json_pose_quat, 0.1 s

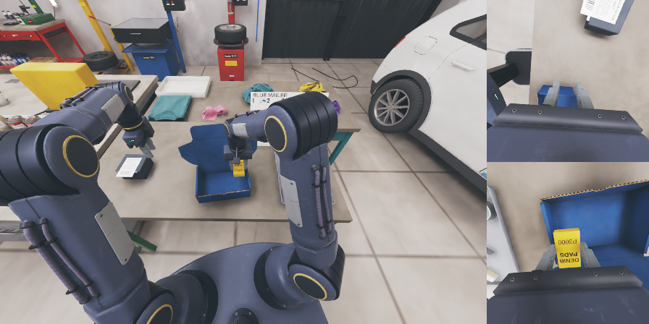R 483 -98 1009, 0 0 -100, 15 99 -1, 48. L 541 232 1131, 0 0 -100, 100 -8 0, 32. Base. Camera 48 -17 1588, 61 -14 -78, -23 -97 0
{"right": {"position": [0.483, -0.098, 1.009], "rotation": [0.002, -0.075, -0.997, 0.003], "gripper": 0.048}, "left": {"position": [0.541, 0.232, 1.131], "rotation": [0.000, 0.735, 0.678, 0.000], "gripper": 0.032}, "base": [0.000, 0.000, 0.000]}

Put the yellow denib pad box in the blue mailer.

{"right": {"position": [0.494, -0.030, 1.007], "rotation": [0.003, -0.058, -0.998, 0.003], "gripper": 0.040}}
